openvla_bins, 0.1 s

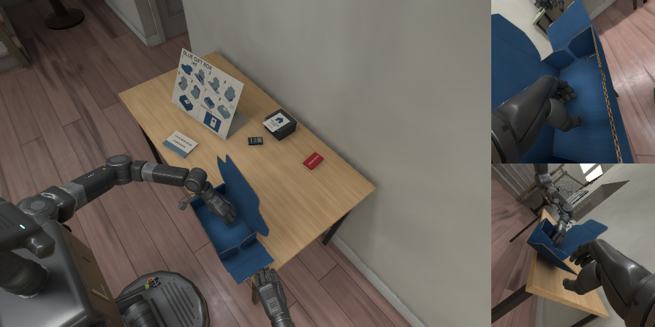R 61 393 917, -1 -9 100, -42 -90 -8, 40, tips 15 19 125, 21 74 125, 4 74 126, -12 75 122, -28 77 109. L -99 225 1147, 6 53 85, -80 -49 36, 40, tips 15 -19 124, 21 -74 125, 4 -74 125, -13 -74 122, -28 -76 110. Base. Camera 1091, -1 -56 -83

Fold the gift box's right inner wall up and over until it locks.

127 127 137 128 131 124 105 128 128 128 128 128 128 128 128 128 128 128 128 128 128 128 128 128 128 128 128 128 66 128 128 128 128 128 128 128 128 128 128 128 128 128 128 128 128 128 128
